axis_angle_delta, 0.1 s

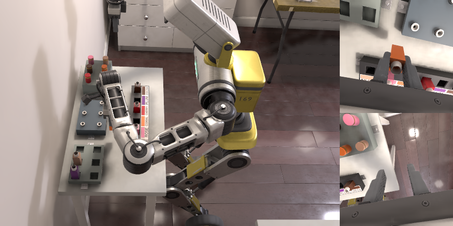R 424 -343 205, 0 0 -100, 0 -100 0, 40. L 412 101 107, 1 0 -100, 0 -100 0, 23. Base. Camera 301 938 1153, -8 -64 -76, -100 3 8

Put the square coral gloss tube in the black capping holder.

right rotation: -0.75 -0.66 0.06 0.1
left position: -5.0 -3.1 0.1; rotation: -0.34 0.94 0.03 0.4; gripper: 1.8
base: 0.0 0.0 0.0
